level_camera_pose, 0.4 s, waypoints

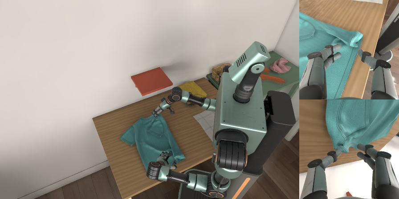R 18 1201 974, -52 85 3, -63 -36 -69, 39, tips 0 -28 145, 12 27 146, -12 28 146. L 90 1231 634, 43 67 61, 71 16 -68, 39, tips 0 29 145, 12 -27 147, -12 -28 147. Base. Camera 1297, -2 74 68, 100 3 0
R504800493448585503437464431039t500500500i500500500m500500500 L523808408543567561571516432039t500500500i500500500m500500500 B500500500

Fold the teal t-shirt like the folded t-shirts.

R504800493448585503436463433039 L522807408543567561571517432040
